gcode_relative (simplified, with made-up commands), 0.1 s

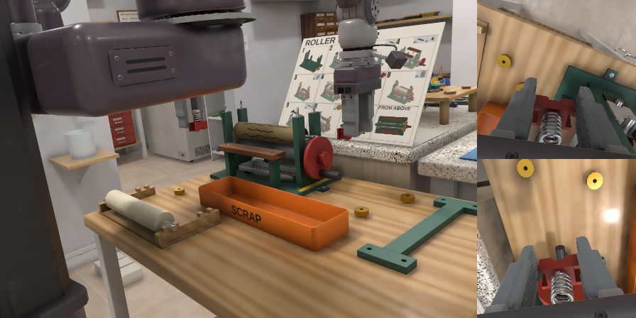R 478 -192 152, -1 1 -100, -99 13 1, 43. L 430 239 163, 0 0 -100, 100 2 0, 43. Base. Camera -281 -523 324, 73 63 -26, 63 -77 -10

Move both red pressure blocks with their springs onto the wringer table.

T1 G91 G1 X-1.5 Y-9.1 Z-23.5 A-0.1 B0.2 C0.4 S32.8
T2 G91 G1 X-6.8 Y2.0 Z-24.5 A-0.1 B0.1 C1.7 S32.9
